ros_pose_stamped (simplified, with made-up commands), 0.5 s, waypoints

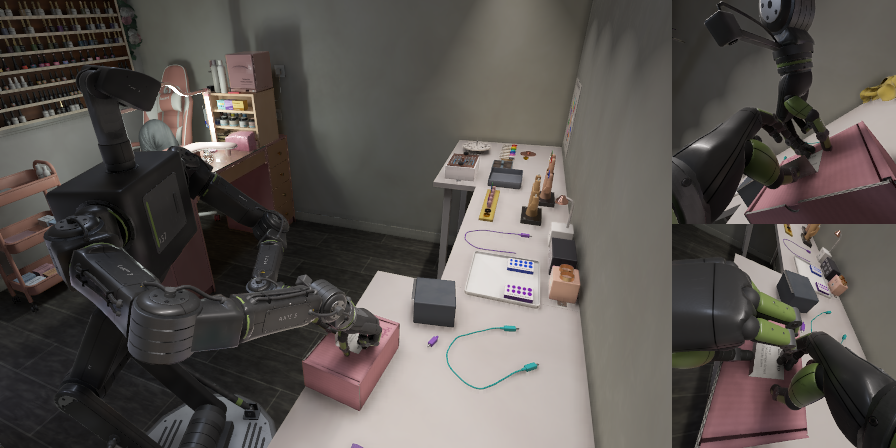R 546 -141 95, -9 3 -100, 74 67 -5, 30, tips 15 24 124, 24 70 125, 6 68 124, -10 40 67, -21 39 60. L 519 -100 126, 76 -15 -63, -61 14 -78, 46, tips 15 -15 125, 24 -76 125, 6 -76 125, -10 -40 66, -21 -39 60. Base. Camera 587 -840 774, -9 88 -46, 100 7 -5
right_pose: {position: {x: 0.5464, y: -0.1406, z: 0.0946}, orientation: {x: -0.404, y: -0.914, z: 0.007, w: 0.047}}
right_gripper: {position: 0.0303}
right_thumb: {thumb_x: 0.0151, thumb_y: 0.0235, thumb_z: 0.1241}
right_index: {index_x: 0.0239, index_y: 0.0696, index_z: 0.1248}
right_middle: {middle_x: 0.0061, middle_y: 0.0679, middle_z: 0.1239}
right_ring: {ring_x: -0.0098, ring_y: 0.0400, ring_z: 0.0666}
right_little: {little_x: -0.0213, little_y: 0.0395, little_z: 0.0597}
left_pose: {position: {x: 0.5192, y: -0.0997, z: 0.1256}, orientation: {x: -0.565, y: 0.704, z: -0.331, w: 0.276}}
left_gripper: {position: 0.0460}
left_thumb: {thumb_x: 0.0152, thumb_y: -0.0150, thumb_z: 0.1246}
left_index: {index_x: 0.0240, index_y: -0.0761, index_z: 0.1251}
left_middle: {middle_x: 0.0058, middle_y: -0.0760, middle_z: 0.1248}
left_ring: {ring_x: -0.0101, ring_y: -0.0399, ring_z: 0.0663}
left_little: {little_x: -0.0215, little_y: -0.0392, little_z: 0.0597}
base: {forward: 0.0000, left: 0.0000, turn_left: 0.000}

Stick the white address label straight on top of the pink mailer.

right_pose: {position: {x: 0.5442, y: -0.1422, z: 0.0884}, orientation: {x: -0.404, y: -0.913, z: 0.013, w: 0.051}}
right_gripper: {position: 0.0348}
right_thumb: {thumb_x: 0.0152, thumb_y: 0.0234, thumb_z: 0.1241}
right_index: {index_x: 0.0239, index_y: 0.0715, index_z: 0.1258}
right_middle: {middle_x: 0.0070, middle_y: 0.0750, middle_z: 0.1270}
right_ring: {ring_x: -0.0099, ring_y: 0.0401, ring_z: 0.0667}
right_little: {little_x: -0.0207, little_y: 0.0395, little_z: 0.0601}
left_pose: {position: {x: 0.5008, y: -0.0907, z: 0.1273}, orientation: {x: -0.565, y: 0.704, z: -0.330, w: 0.276}}
left_gripper: {position: 0.0434}
left_thumb: {thumb_x: 0.0152, thumb_y: -0.0182, thumb_z: 0.1238}
left_ring: {ring_x: -0.0101, ring_y: -0.0398, ring_z: 0.0663}
left_little: {little_x: -0.0209, little_y: -0.0394, little_z: 0.0592}
base: {forward: 0.0002, left: -0.0002, turn_left: 0.000}
